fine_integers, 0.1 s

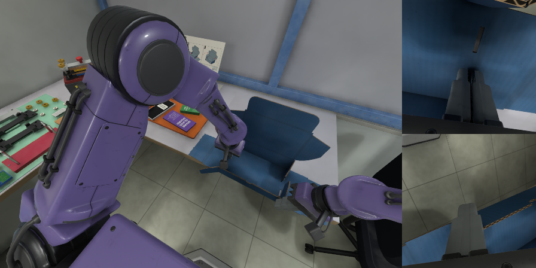R 382 -95 61, 2 46 -89, 5 89 46, 0. L 508 115 25, 27 0 -96, 1 100 0, 7. Base. Camera 116 37 576, 59 31 -75, 46 -89 0
38214,-9516,6080,892,30391,7435,0,50790,11457,2502,147,28671,6,656,0,0,0

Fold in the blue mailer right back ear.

40537,-9184,6110,907,30357,7568,0,50860,11464,1548,156,28834,11,554,17,0,2
